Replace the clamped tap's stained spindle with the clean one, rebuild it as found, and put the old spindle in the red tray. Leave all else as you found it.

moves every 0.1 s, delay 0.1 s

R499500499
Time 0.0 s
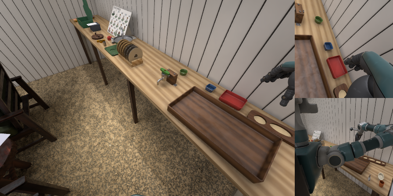C548 R605572326499600500513501599096t515488623i521606624m504606625r487607622l472604602e619530221 E509547

Rm500498500
Ri498500500m500481499r500489501l500498501
R498501499i496500500m500456485r500458494l502476507
Ri495500500m502445462r502437467l506446496
Rm502459456r503450448l507439468
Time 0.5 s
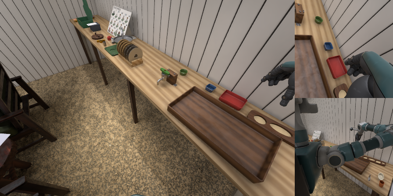C548 R605572326499600500513501599080t515488623i517606624m504561609r488562613l474576609e619530221 E509547

Ri498500500m502483469l505462455
Rl501489465
Rm500499494l500500486
Rm500500496r500501495l501500495
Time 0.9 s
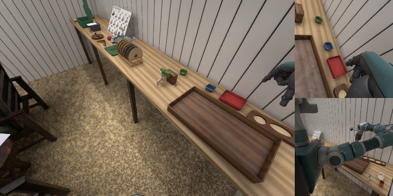C548 R605572326499600500513501599072t515488623i515605624m506544577r490540571l478538563e619530221 E509547

Rl501501497 B501500497
Rl500501497 B502501488
Rr500500499l500501499 B504502476
B507503464
